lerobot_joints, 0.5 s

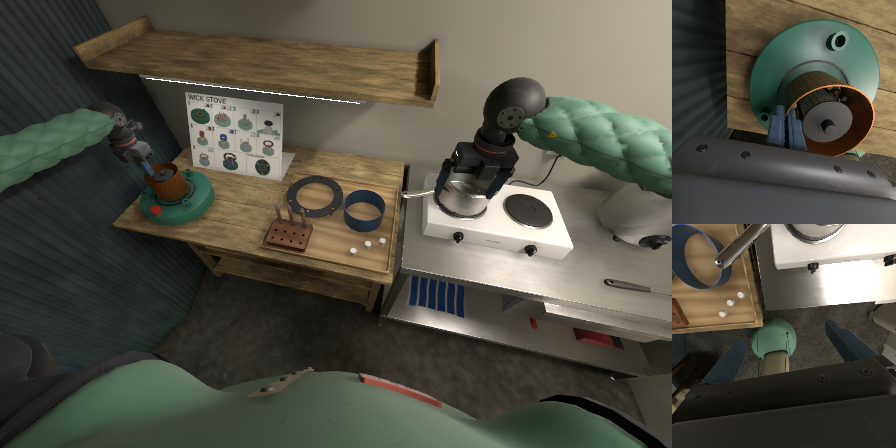R joints 71 62 -71 130 -96 97 -113, 586 -258 1125, 0 0 -100, 0 -100 0, 110. L joints 60 69 -69 74 82 -79 -4, 770 744 944, 0 0 -100, -14 -99 0, 3. Torso joints 807. Base. Camera 137 9 1557, 60 5 -80, 9 -100 0
{"right_j1.pos": 71.2, "right_j2.pos": 61.5, "right_j3.pos": -70.9, "right_j4.pos": 130.2, "right_j5.pos": -95.5, "right_j6.pos": 97.4, "right_j7.pos": -113.2, "right_grip.pos": 100, "left_j1.pos": 59.6, "left_j2.pos": 69.3, "left_j3.pos": -69.2, "left_j4.pos": 74.3, "left_j5.pos": 81.9, "left_j6.pos": -79.3, "left_j7.pos": -4.3, "left_grip.pos": 2, "t1.pos": 806.6, "forward.pos": 0.0, "left.pos": 0.0, "turn_left.pos": 0.0}

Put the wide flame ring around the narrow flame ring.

{"right_j1.pos": 71.2, "right_j2.pos": 61.5, "right_j3.pos": -70.9, "right_j4.pos": 130.2, "right_j5.pos": -95.5, "right_j6.pos": 97.4, "right_j7.pos": -113.2, "right_grip.pos": 100, "left_j1.pos": 59.6, "left_j2.pos": 69.3, "left_j3.pos": -69.1, "left_j4.pos": 74.4, "left_j5.pos": 81.9, "left_j6.pos": -79.4, "left_j7.pos": -4.1, "left_grip.pos": 0, "t1.pos": 806.6, "forward.pos": 0.0, "left.pos": 0.0, "turn_left.pos": 0.0}
